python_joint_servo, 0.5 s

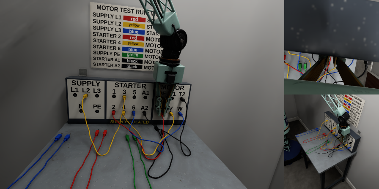R joints 36 57 77 11 41 -68, 834 -531 88, 14 6 -99, 41 -91 0, 12. Torso joints 201. Base. Camera 155 -617 337, 93 27 -24, 29 -95 7
arm.servo_j([0.629, 1.001, 1.352, 0.196, 0.721, -1.192])
arm.gripper.move(0.012)
torso.move(0.201)
base.move(0.000, 0.000, 0.000)

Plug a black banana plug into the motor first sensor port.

arm.servo_j([0.630, 0.997, 1.355, 0.197, 0.723, -1.193])
arm.gripper.move(0.022)
